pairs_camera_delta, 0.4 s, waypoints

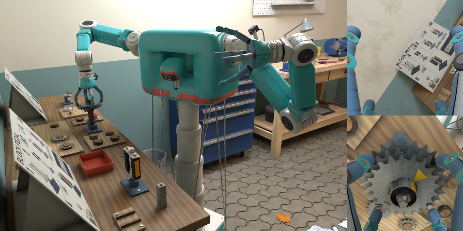R -408 -63 1371, 2 94 34, 51 28 -81, 97, tips 0 -56 123, 55 0 123, 0 55 123, -55 0 123. L 128 -158 762, -100 10 1, -2 -29 96, 126, tips 0 73 123, 73 0 123, 0 -73 123, -73 0 123. Base. Camera 1397, -2 -94 -34

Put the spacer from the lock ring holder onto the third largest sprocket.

R: position x=-17 y=-41 z=+3 grip=-27 thumb thumb_x=+0 thumb_y=+15 thumb_z=+0 index index_x=-15 index_y=+0 index_z=+0 middle middle_x=+0 middle_y=-13 middle_z=+0 ring ring_x=+13 ring_y=+0 ring_z=+0 | L: position x=+0 y=+0 z=+0 | base forward=+0 left=+0 turn_left=+0.0
